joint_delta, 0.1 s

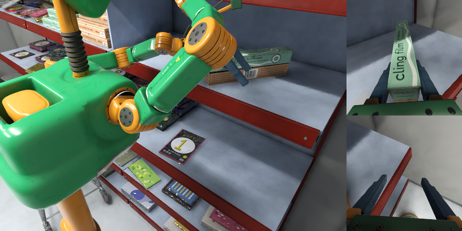R joints 156 37 -121 102 100 -116 -71, 347 -297 551, 24 -64 -73, -93 -37 2, 80. L joints 83 -5 -64 88 29 -73 -129, 487 -159 498, 77 -52 -38, -56 -83 1, 44. Torso joints 937. Camera -195 -526 820, 61 54 -58, 66 -75 -1

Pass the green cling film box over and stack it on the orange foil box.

R500500500501500500500500 L493501495504492503505490
